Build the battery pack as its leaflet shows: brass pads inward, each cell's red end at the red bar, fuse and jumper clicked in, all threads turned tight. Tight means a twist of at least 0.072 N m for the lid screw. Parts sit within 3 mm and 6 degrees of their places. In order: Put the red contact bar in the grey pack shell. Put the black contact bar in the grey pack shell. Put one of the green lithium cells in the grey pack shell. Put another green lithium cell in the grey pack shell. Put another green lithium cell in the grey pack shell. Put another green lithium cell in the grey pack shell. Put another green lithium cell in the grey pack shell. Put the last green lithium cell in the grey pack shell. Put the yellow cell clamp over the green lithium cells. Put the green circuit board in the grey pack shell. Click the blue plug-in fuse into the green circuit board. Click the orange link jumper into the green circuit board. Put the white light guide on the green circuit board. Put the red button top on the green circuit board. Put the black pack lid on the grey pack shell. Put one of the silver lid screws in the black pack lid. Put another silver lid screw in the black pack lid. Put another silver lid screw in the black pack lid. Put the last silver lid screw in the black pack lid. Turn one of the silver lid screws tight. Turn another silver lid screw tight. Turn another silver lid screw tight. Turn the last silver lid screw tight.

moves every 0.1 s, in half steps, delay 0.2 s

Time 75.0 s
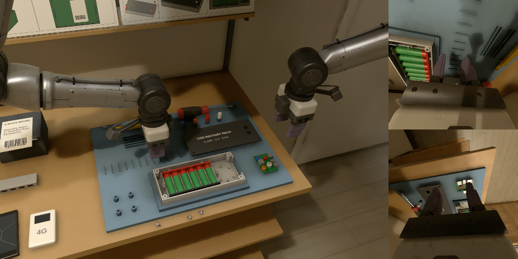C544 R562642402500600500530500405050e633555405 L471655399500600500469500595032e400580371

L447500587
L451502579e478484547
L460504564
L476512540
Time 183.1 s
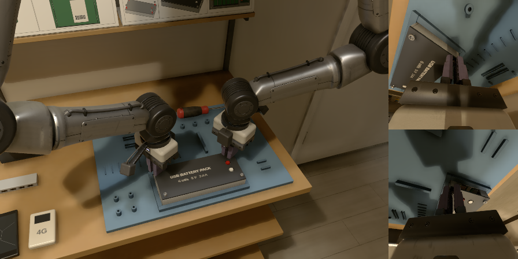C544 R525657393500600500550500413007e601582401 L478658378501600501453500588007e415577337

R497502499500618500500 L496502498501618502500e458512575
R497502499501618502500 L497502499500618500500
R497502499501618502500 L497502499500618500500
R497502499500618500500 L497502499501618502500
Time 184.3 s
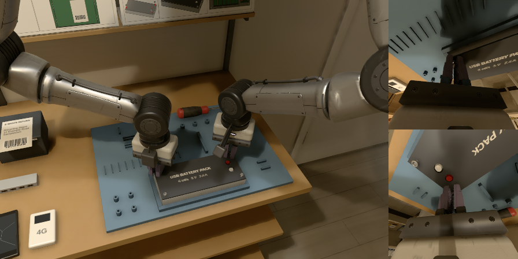C544 R525658393500600500412500547007e572563346 L478658377500600500587500450007e403581388

R500502500500524500500 L501502502502524499500
hold
L503502501500500500500
hold
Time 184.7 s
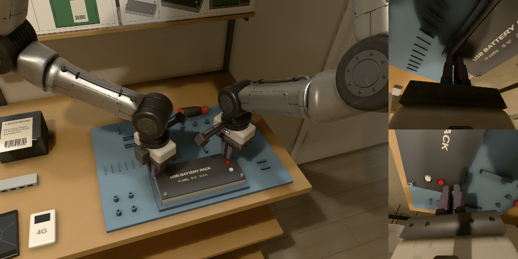C544 R525658393500600500430500571007e564560342 L477658377500600500568500426007e404580394

L500500500
hold
hold
hold
R500502500500500500510 L500500500500500500510
R500502500500500500506 L500500500500500500506
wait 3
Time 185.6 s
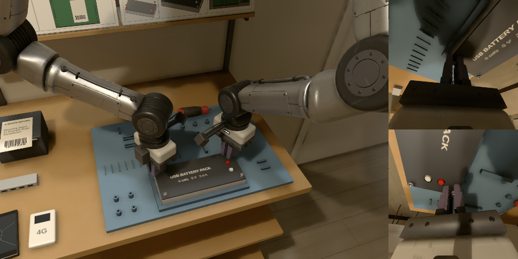C544 R525658392500600500430500572017e563560342 L477658377500600500568500426014e404580394

hold
R500500500500496500500 L502500499500496500500
R498498501500458500500 L503500501500460500500
R498496501500412500500 L503498501500414500500
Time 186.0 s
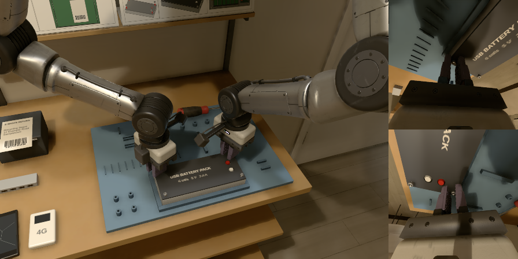C544 R525658393500600500429500571013e564560342 L478658377500600500569500427013e404580394

R502498499500388500500e596538560 L503498501500388500500
R502500499500384500500 L500500500500382500500
R501500502500384500500 L498500501502382499500
R500500500498384501500 L498500501502384499500
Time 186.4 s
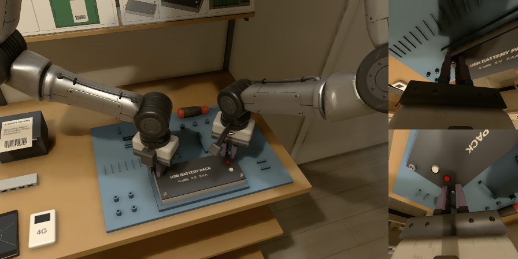C544 R525657393500600500401500513013e582567353 L478657377500600500599500484013e402581377

R500500500498384501500 L500500500500384500500
R500500500500384500500e550534596 L500500500500384500500
R500502500500384500500 L500500500500384500500
R500502500500384500500 L500500500500384500500
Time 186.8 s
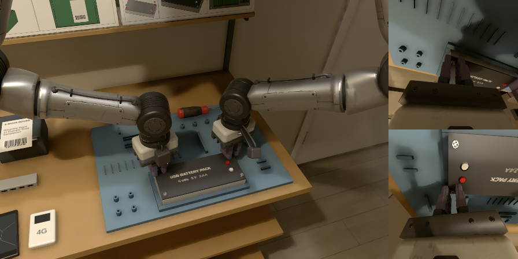C544 R525657393500600500428500431013e595575372 L478657378500600500574500567013e404580360

R500500500498384501500 L502500499500384500500
R500500500497384499500 L500500500500384500500
R498500501499384498500 L500502500500384500500
R498500501500384500500 L500500500501384502500e545488437
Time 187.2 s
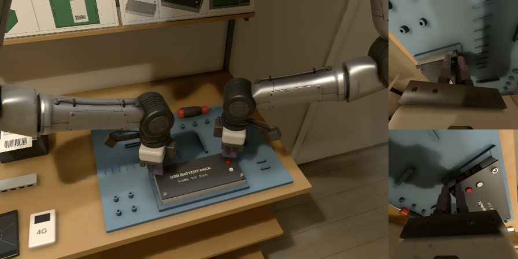C544 R525657393500600500509500400013e601580392 L478657377500600500494500600013e411578344

R500500500498384501500 L500500500501384502500
R500500500500384500500 L501500502502384499500
R500500500500382500500 L500500500502382499500
R500500500499382498500 L500500500500382500500
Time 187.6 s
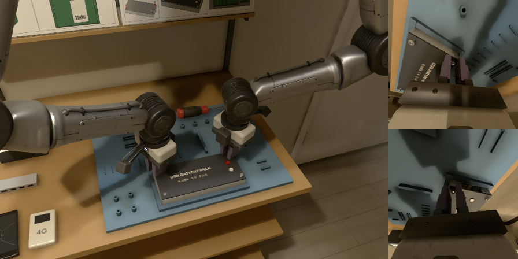C544 R525657393500600500583500445013e599583411 L478657378500600500419500558013e422575330

R501500502499384498500 L501500502500384500500
R498500501498384501500 L501500502500384500500e588476455
R497500499498384501500 L500500500500384500500
R500500500500384500500 L500500500500384500500
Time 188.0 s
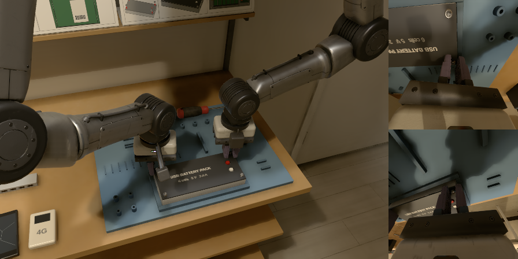C544 R525657393500600500591500541013e594584428 L478657378500600500408500461013e440570318

R500502500500382500500 L502500499500382500500
R500502500499386498487 L500502500500386500487e612470492
R501502502499424498500 L500502500501426502500
R498502501 L500500500501472502500
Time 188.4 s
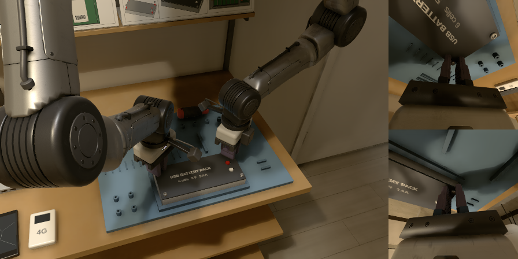C544 R525657393500600500535500594013e583584443 L478658377501600500462500408013e465563313

R499500498500496500500
R499500498500500500500 L500500500
hold
R499502498500504500500 L500500500500504500500
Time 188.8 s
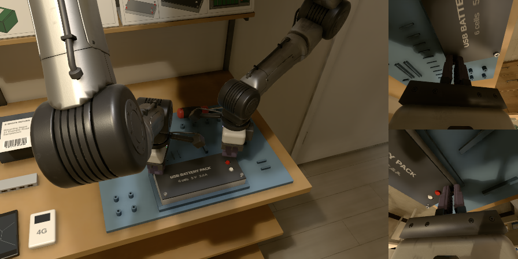C544 R525658393500600501512499599007e581584445 L478658378500600500484500401008e469562313

R499502498500542500500 L500500500500540500500
R499502498498588501500 L500500500500588500500
R499502498498612501500 L502500499500612500500e384532513
R499502498500618500500 L502500499500616500500
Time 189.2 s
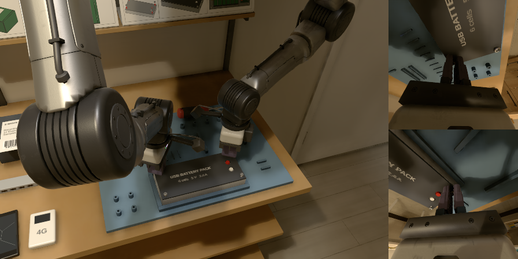C544 R525658393500600500553500585007e586584440 L478658378500600500443500418008e459565313

R499502498500618500500 L502500499500616500500
R499502498500620500500 L502500499500616500500
R499502498500620500500 L502500499500618500500e405526552
R499502498501618502500 L501500497500616500500
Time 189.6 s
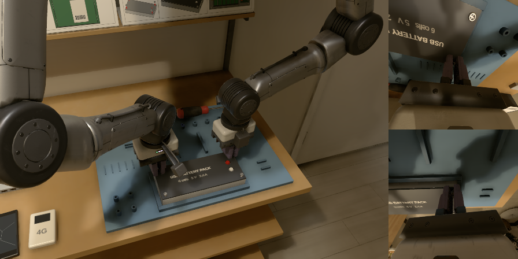C544 R525658393500600500597500523007e595584424 L478658378500600501402500482008e436571320

R499502498501620502500 L499500498500616500500
R499502498500620500500 L499500498498616501500
R499502498500618500500 L499500498499616503500
R499502498500620500500 L499500498501616502500
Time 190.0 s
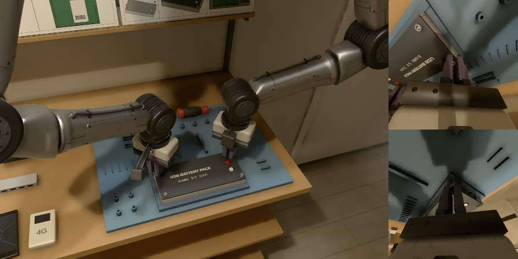C544 R525658393500600500571500430007e600582406 L478658378500600500432500573008e419576333

R499502498500620500500 L499500498500616500500
R499502498500618500500e492484417 L499500498500616500500
R499502498500620500500 L499500498500618500500
R499502498500620500500 L497500499500618500500e466510577
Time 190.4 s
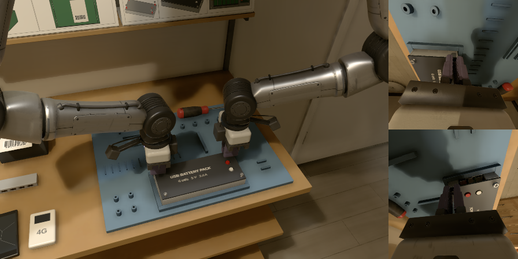C544 R525658393500600500501500400007e600579388 L478658378500600500503500600008e409579348

R499502498500618500500 L497500499500616500500
R499502498500620500500 L498500501500616500500
R499502498500620500500 L498500501501616502500
R499502498500620500500 L500500500501616502500
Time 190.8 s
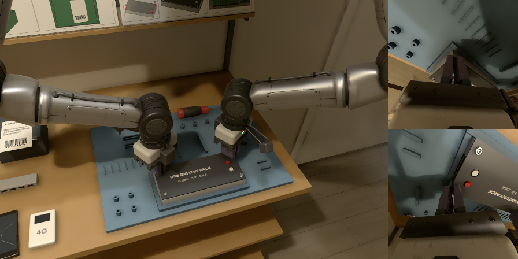C544 R525658393500600500422500437007e593574368 L478658377500600500580500559008e403580364

R499502498500618500500e432464420 L500500500500616500500
R499502498500618500500 L500500500500616500500
R499502498500620500500 L500500500500616500500
R499502498500616500500 L500500500500614500500
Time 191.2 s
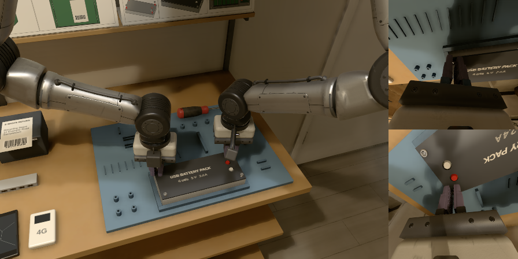C544 R525658393500600500402500521007e577566350 L478658377500600500597500474008e402581382

R499502498500578500500e435474466 L500500500500576500500
R499502498500532500500 L500500500500528500500
hold
L502500499500500500500
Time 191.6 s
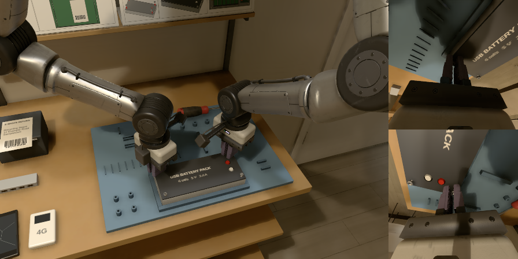C544 R525658393500600500430500571007e564560342 L478658378500600500568500426008e404580394

R500500500
hold
hold
hold
R500500500500500500510 L502500499500500500510
R500500500500500500506 L502500499500500500505
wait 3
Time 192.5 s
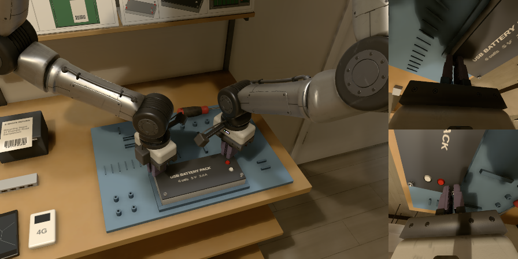C544 R525658393500600500430500571009e563560342 L478658378499600500568501426008e404580394

R500500500500470500500 L499498503500468500500
R499498498500422500500 L499496503499420498500
R502496499500390500500 L502496499499392498500
R502498499500382500500e596540571 L501498497500384500500
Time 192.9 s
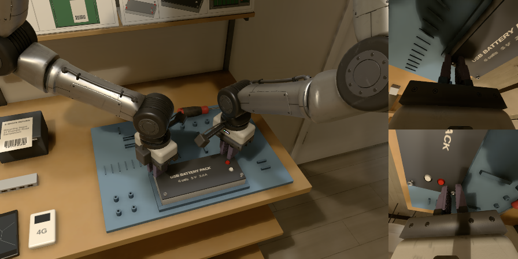C544 R525658393500600500418500558013e570563345 L478658378500600500580500440013e403580388

R501500502500384500500 L498500501501382502500
R500502500498384501500 L498502501501382502500
R499500498498384501500 L500502500502384499500
R502500499500382500500 L500500500502384499500
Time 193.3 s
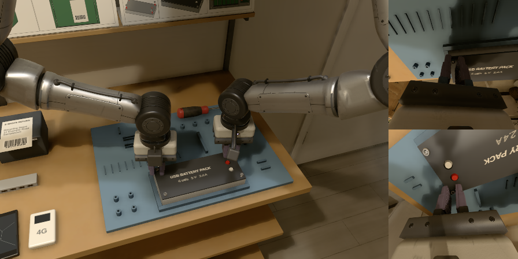C544 R525657393500600500407500463013e589571362 L478657378500600500594500535013e403581369

R501500502500382500500 L500500500500384500500
R501502502499384498500e531528599 L500500500500384500500
R500502500499386498500 L500500500500384500500
R498500501498384501500 L500500500500384500500
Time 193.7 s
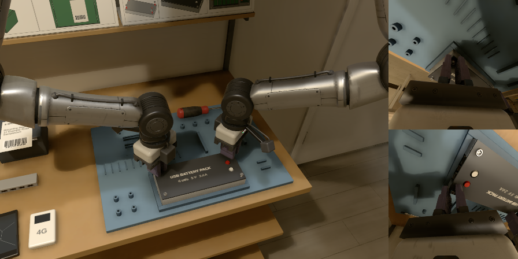C544 R525657393500600501461501408013e599577382 L478657377500600500542500591013e407579352

R500500500498384501500 L500500500500384500500
R500500500500384500500 L501500502500382500500e542490437
R500500500499384498500 L501500502500382500500
R498500501499382498500 L500500500501384502500
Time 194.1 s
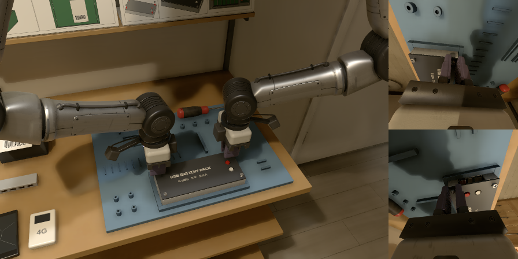C544 R525657393500600501557500418013e601581401 L478657378500600500446501584013e415577337

R500500500500382500500 L502498499500384500500
R500500500498384501500 L500500500502384499500
R498500501497384499500 L500500500501384502500
R498500501499384498500 L500500500500384500500e588476455
